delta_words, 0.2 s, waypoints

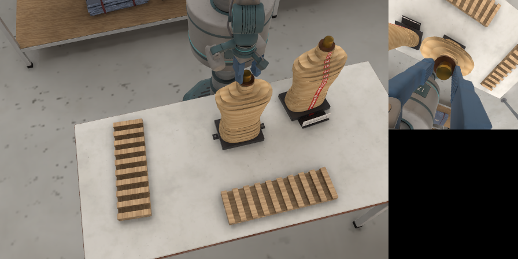R 103 912 678, 0 100 1, -91 0 -41, 42. Base. Camera 1283, -4 88 48, 100 5 0

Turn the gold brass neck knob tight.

R right 5 near 7 ccw 24 B500500500
